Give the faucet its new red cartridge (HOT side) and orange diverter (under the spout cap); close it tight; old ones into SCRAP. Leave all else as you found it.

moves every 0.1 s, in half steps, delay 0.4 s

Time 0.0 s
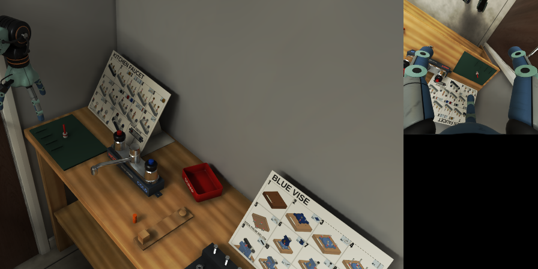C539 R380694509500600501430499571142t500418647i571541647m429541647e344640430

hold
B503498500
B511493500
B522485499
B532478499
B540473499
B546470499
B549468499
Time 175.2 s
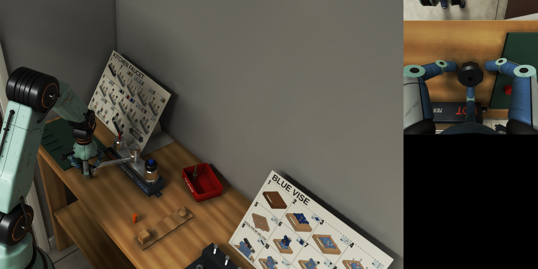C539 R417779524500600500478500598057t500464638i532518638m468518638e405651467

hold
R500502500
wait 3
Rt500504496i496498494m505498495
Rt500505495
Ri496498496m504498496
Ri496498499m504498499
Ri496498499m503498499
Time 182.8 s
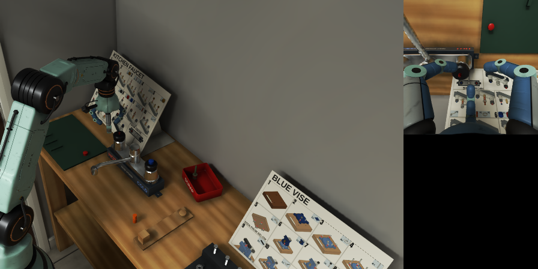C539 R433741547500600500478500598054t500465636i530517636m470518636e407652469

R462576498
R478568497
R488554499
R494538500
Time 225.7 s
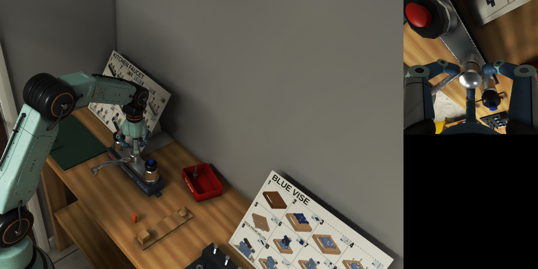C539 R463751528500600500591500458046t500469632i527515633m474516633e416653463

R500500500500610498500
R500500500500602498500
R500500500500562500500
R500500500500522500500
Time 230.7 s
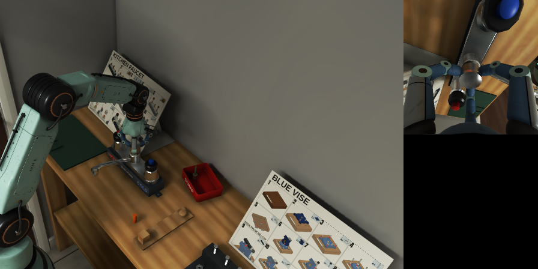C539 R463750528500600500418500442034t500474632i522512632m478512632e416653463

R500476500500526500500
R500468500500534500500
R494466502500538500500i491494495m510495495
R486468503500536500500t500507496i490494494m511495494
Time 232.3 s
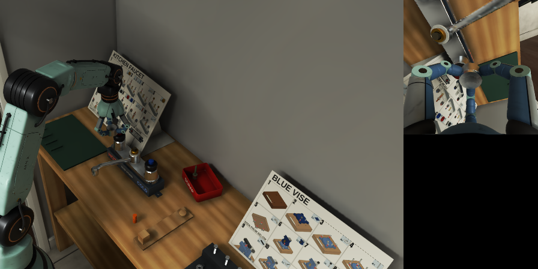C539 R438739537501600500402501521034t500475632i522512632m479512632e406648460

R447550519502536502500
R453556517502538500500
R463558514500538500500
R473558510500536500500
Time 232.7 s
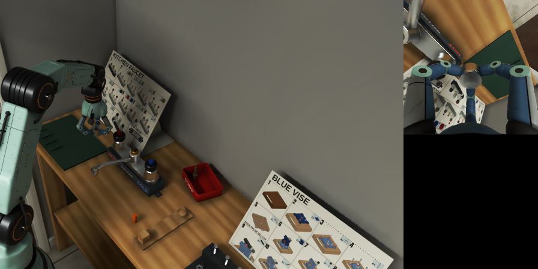C539 R423745542501600500411501547034t500475632i522512632m479512632e403649465

R482556507500536500500
R488550503502536500500
R492544500502536500500
R496542500500536502500
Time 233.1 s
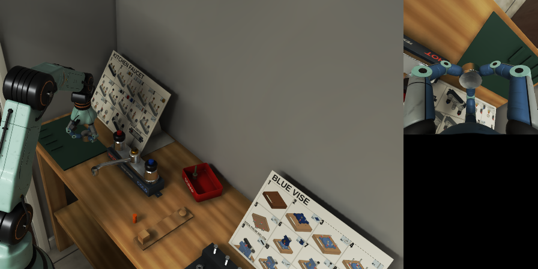C539 R413757546500600500428500569034t500475632i522512632m479512632e401652471

R498538500500536502500
R500534500500536500500
R500526500500528500500
R500516500500520500500
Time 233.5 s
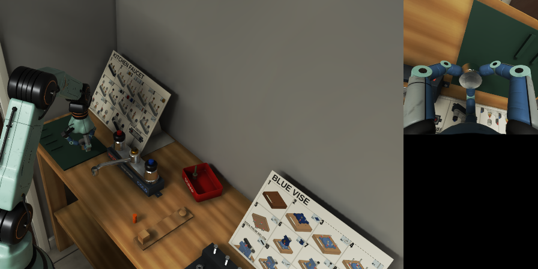C539 R410769547501600500450500587034t500475632i522512632m479512632e401656476

R500506500
R500502500502504500500
R500500500
hold
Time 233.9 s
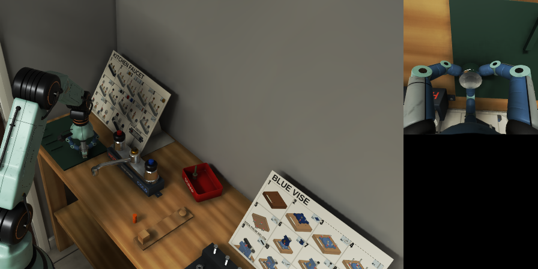C539 R409776547500600500473500596034t500475632i522512632m479512632e402659480

Rt500507497i490495495m510495495
Rt500502499i496498499m504498499
Rt500499500i501500500m499500500
Rt500497500i503501500m498501500
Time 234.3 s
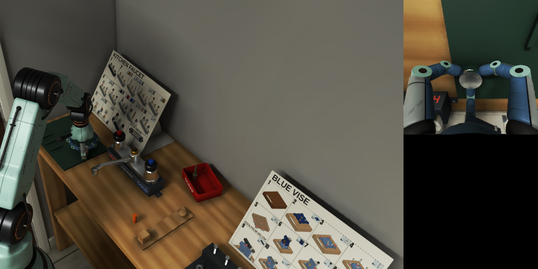C539 R409777547500600500478499598035t500474632i522512632m478512632e402659480

Rt500496500i504502500m497502500
hold
Rm497502500
Ri501501500
R500498500
R500492500
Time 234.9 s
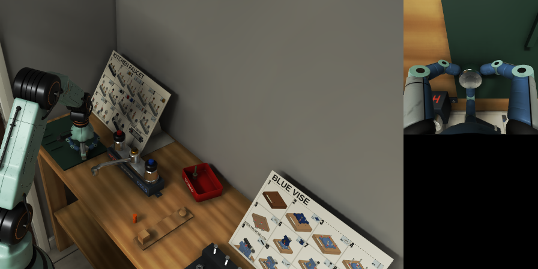C539 R409777547500600501478499598041t500471632i525514632m476514633e402659480

R500482500t500500501
R500466500i500501500
R502450500
R506432498
R514418495
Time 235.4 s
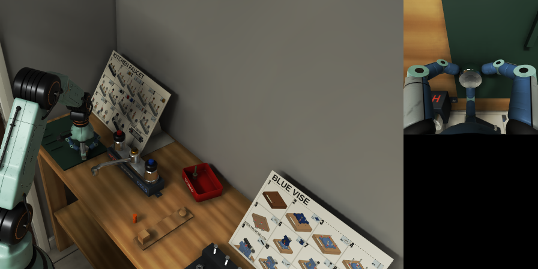C539 R409777547500600501478499598045t500469632i527515633m473515633e402659480

R527414490
R543418483
R559426479
R569438476
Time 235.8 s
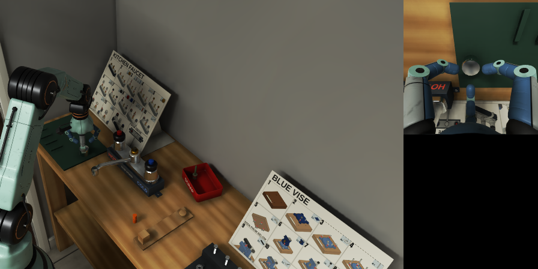C539 R410766547500600501478499598046t500469633i526516633m473515633e401655475

R579450473
R584460469498500498500
R588470469
R590480467
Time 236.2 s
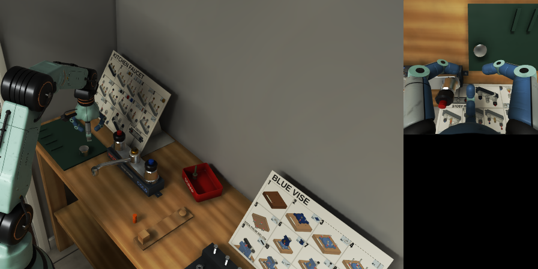C539 R419748544500600501478499598046t500469633i526516633m473515633e402650465

R590492467
R586502469
R579512473
R565524478
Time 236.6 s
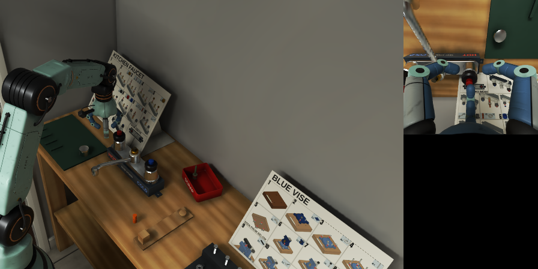C539 R437739537500600500478500598046t500469633i526516633m473515633e406648461

R543532483
R525536491
R512542495500500500500
R504542500
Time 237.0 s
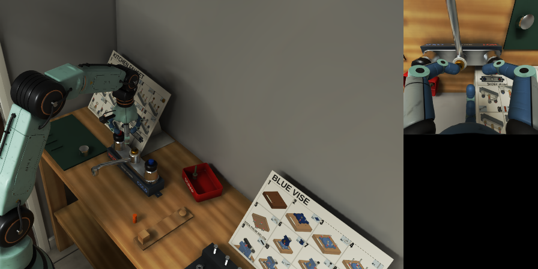C539 R456738530500600500478500598046t500469633i526516633m473515633e412650460

R500534500
R498522500
R498510500
hold
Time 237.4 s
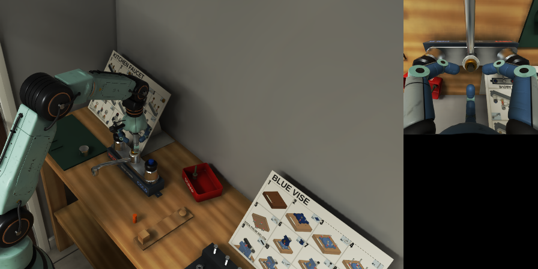C539 R463746528500600500478500598046t500469633i526516633m473515633e416652462

hold
Rt500503500i496497500m504498500
hold
Rt500506500i496497500m504498500
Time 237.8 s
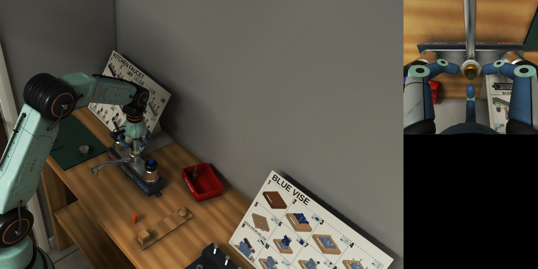C539 R463752528500600500478500598046t500469633i526516633m473515633e417653464

Rt500505500i496498500m504498500
Rt500505500i496498500m504498500
Ri496498500m504497500
Rt500503500i496498500m504497500
Rt500503500i496498500m504497500
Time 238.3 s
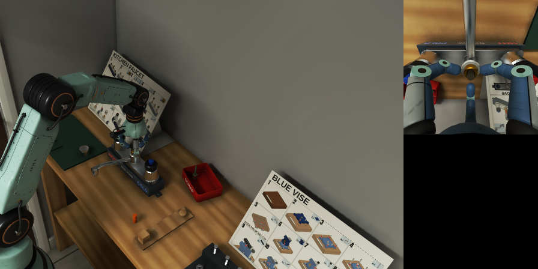C539 R463752528500600500478500598038t500473633i523513633m477513633e417653464

Rt500503500i496497500m505498500
Rt500504500i496497500m505498500
Rt500504500i496497500m505498500
Rt500504500i495498500m504497500
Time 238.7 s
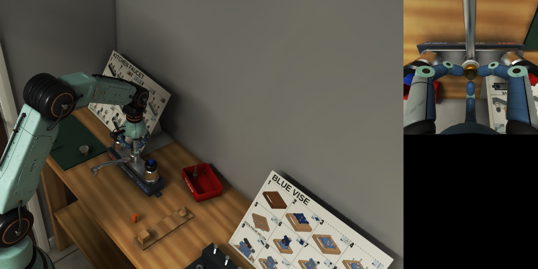C539 R463752528500600500478500598028t500478633i519511633m481511633e417653464

Rt500504500i495498500m504497500
Rt500505500i495498500m504497500
Rt500502500i500500499m500500499
Rt500501498i497498497m503498497
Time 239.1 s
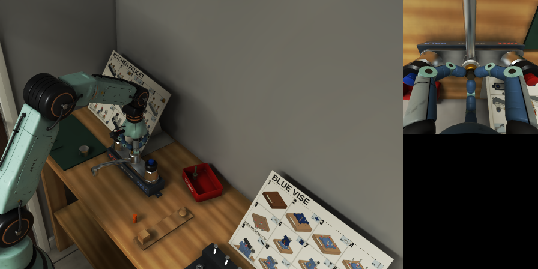C539 R463752528500600500478500598017t500482633i514508633m486508633e417653464

R500500500t500502497i496497496m505498496
R500490500
R500476500500502500500i496498498m504498498
R500460500500504500500
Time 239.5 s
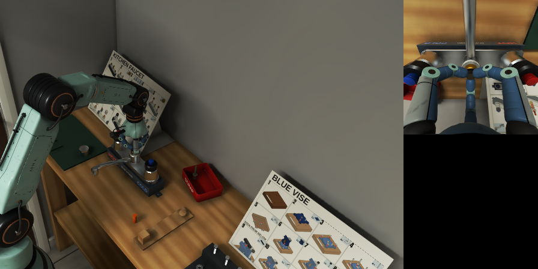C539 R463752528500600500478500598011t500486634i511507634m489506634e417653464

R502448500500504500500
R512448497500504500500
R524456495500504500500
R547462489500506500500
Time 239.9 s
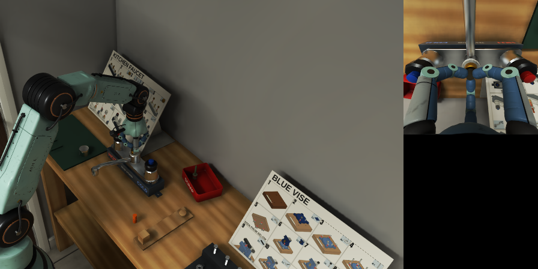C539 R463749528500600500479500598010t500486632i511506632m489506632e416652463

R571468484
R589480479500504500500
R603490476500506500500
R607500476
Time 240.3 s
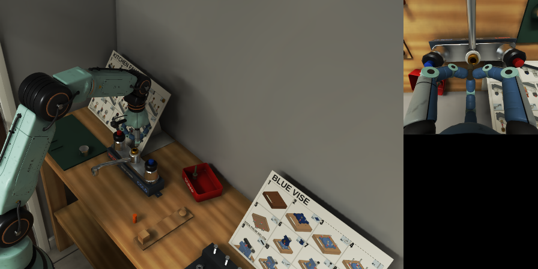C539 R465738527500600500482500598010t500486632i511506632m489506632e415651460

R609508476498504498500
R607518476498506498500
R603526476
R599538476502504498500
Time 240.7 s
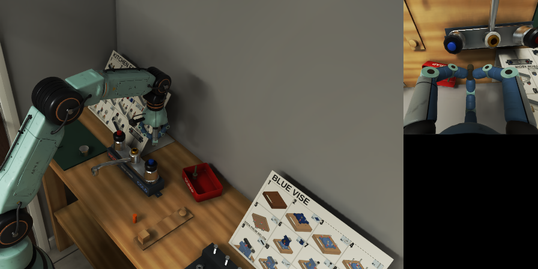C539 R487733522499600501486499599010t500486632i511506632m489506632e427658463

R595548478502506498500
R581560481
R563566486500504500500
R542564492500504500500
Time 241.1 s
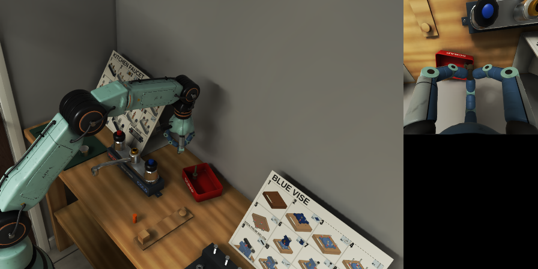C539 R507737518499600500489500599010t500486632i511506632m489506632e438667466

R524558495500504498500
R510544497500504498500
R504528500
R502514500
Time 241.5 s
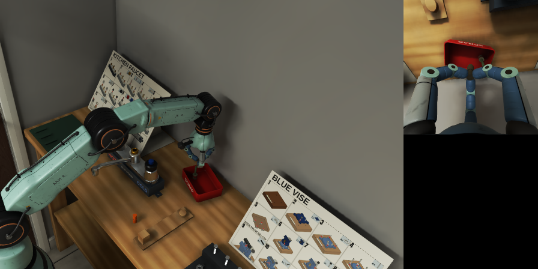C539 R525749513499600500492500600010t500486632i511506632m489506632e452682467

hold
hold
hold
R498510500500502500500
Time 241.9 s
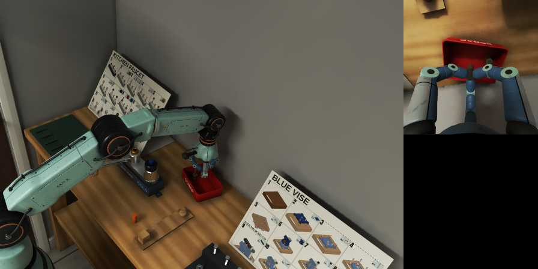C539 R528759513500600500495500600010t500486632i511506632m489506632e455687468

R498524500
R498538500
R498548500
R500546500
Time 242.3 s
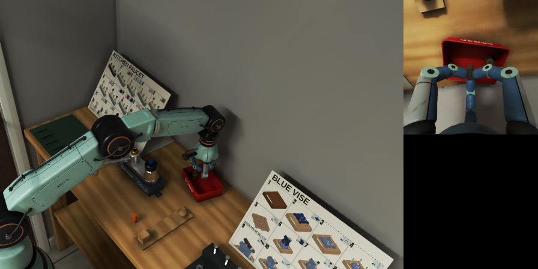C539 R529760513500600500495500600010t500486632i511506632m489506632e455687468

R500538500
R500524500
R500516500
hold
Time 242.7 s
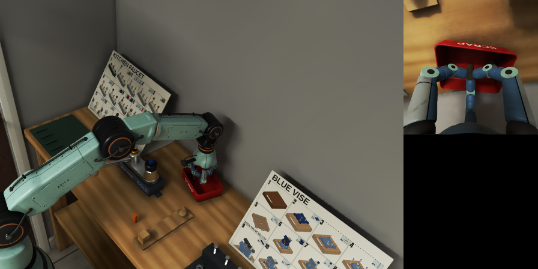C539 R528769512500600500496500600010t500486632i511506632m489506632e455688468

hold
hold
Rt500501500i497498498m503498498
Ri499499500m501499500
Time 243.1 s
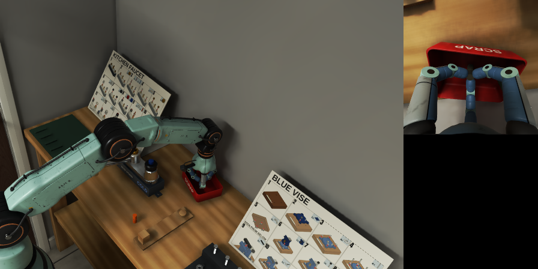C539 R528774513500600500496500600010t500486632i511506632m489506632e456690469

Rt500499500i501501500m499501500
Rt500497500i503502500m497502500
Rt500495500i504503500m496503500
Rt500493500i507504500m493504500
Rt500496500i505503500m495503500
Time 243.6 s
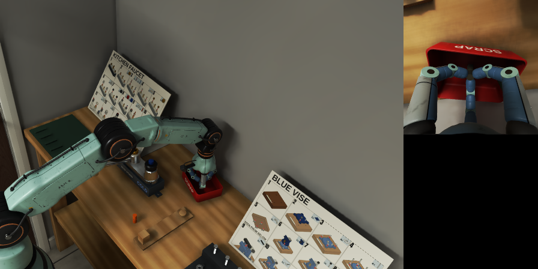C539 R528773512500600500496500600010t500485632i511506632m489506632e456690469

hold
hold
R500494500
R500488500
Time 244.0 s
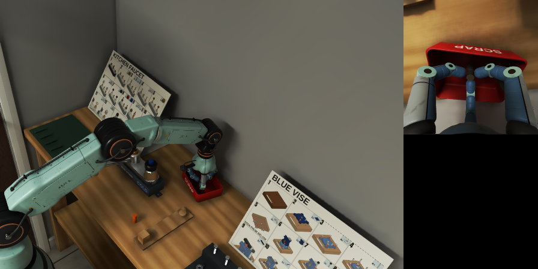C539 R528774512500600500496500600020t500480633i515509633m485509633e456690469

R500478500
R498468498
R492454492
R479444483
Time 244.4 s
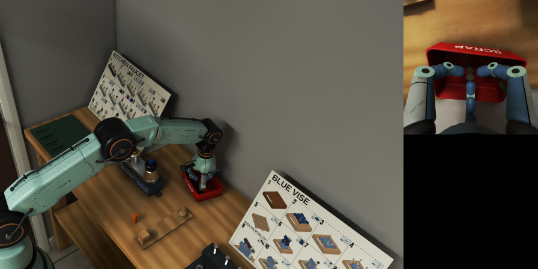C539 R528773512500600500496500600026t500479632i518511633m482511633e456690469

R458440466
R439446451
R425456442
R418468437
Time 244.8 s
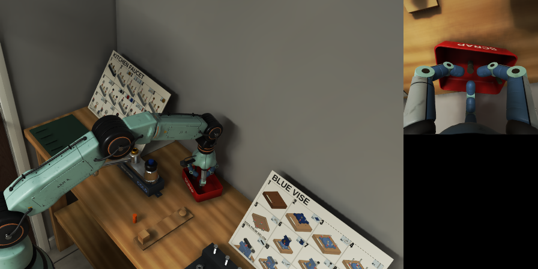C539 R527766512500600500496500600026t500479632i518511633m482511633e454686468

R416480435
R414488435
R414496433
R414502433
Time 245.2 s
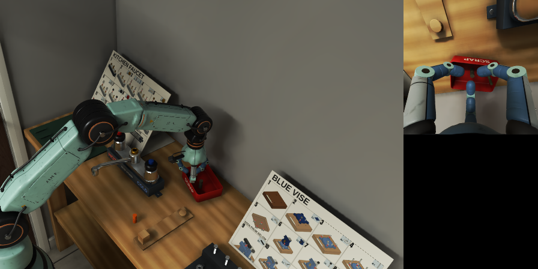C539 R515755502500600501496499600026t500479632i518511633m482511633e443667461

R416508433
R416516435
R425526442
R433534450
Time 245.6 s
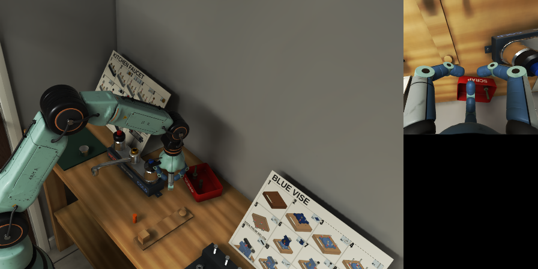C539 R496752488501600501496499600026t500479632i518511633m482511633e426652451

R450538461
R466540474
R483534487
R494524494
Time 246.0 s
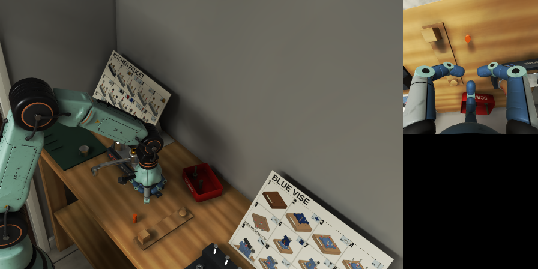C539 R478755474501600501496499600026t500479632i518511633m482511633e413644443

R498514498
hold
hold
hold
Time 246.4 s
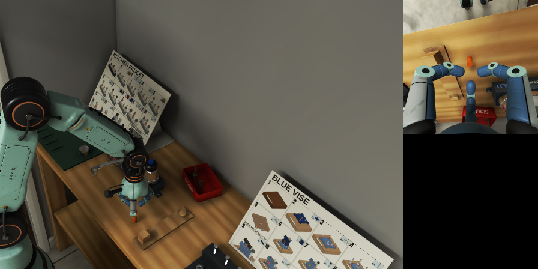C539 R470763467500600500496500600026t500479632i518511633m482511633e410643441

R504510500
R506522498
R504532498
R500536500
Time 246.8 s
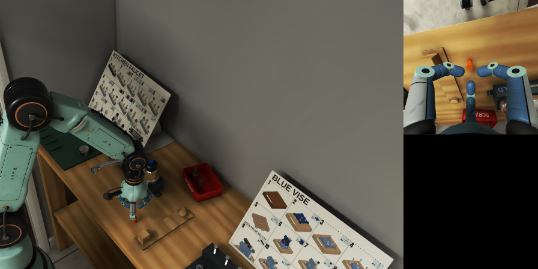C539 R470765467500600500496500600026t500479632i518511633m482511633e411644442

R500530500
R500520500
hold
hold
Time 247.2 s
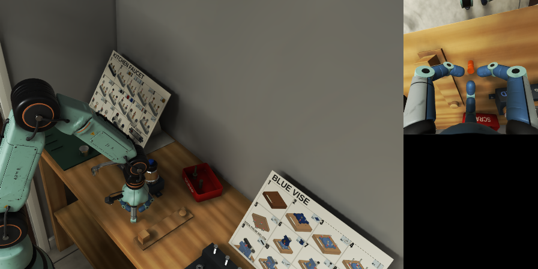C539 R471771467500600500496500600026t500479632i518511633m482511633e415645443

hold
Rt500506500i496497500m504497500
R500502500
Rt500505500i496497500m504498500
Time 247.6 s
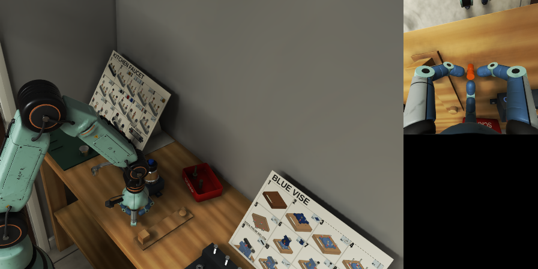C539 R471774467500600500496500600026t500479632i518511633m482511633e418646445

Rt500504500i496497500m505498500
Rt500504500i496498500m505498500
Rt500504500i495498500m504497500
Rt500499500i499500500m501499500
Rt500501498i497498497m503498497
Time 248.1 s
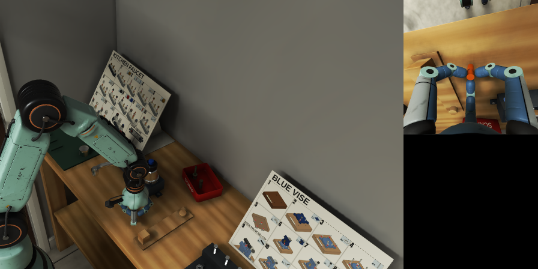C539 R471774467500600500496500600017t500484632i515508633m485508633e418647445

Rt500502498i496498497m504498497
hold
R500494500500498500500i497498498
R500484500
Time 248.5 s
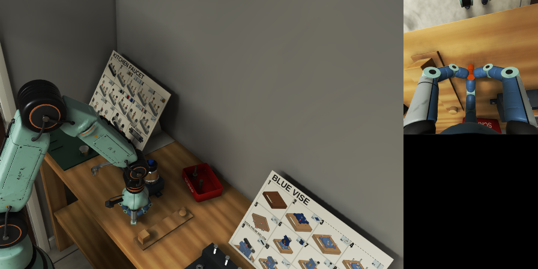C539 R471774467500600500496500600011t500487633i512507634m488507634e418647445

R500466500500496500500
R500446504500496500500
R497428514500496500500
R496412528500494500500
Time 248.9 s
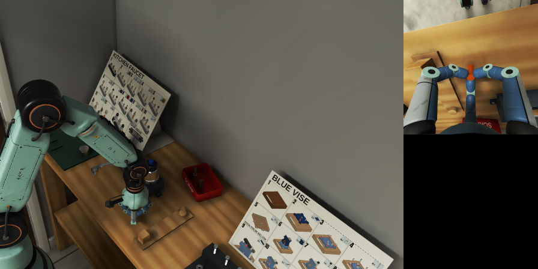C539 R471774467500600500495500600011t500487632i512506632m489506632e417646445

R495408544500494500500
R494414562500496500500
R491426579500496500500
R489438589500494502500
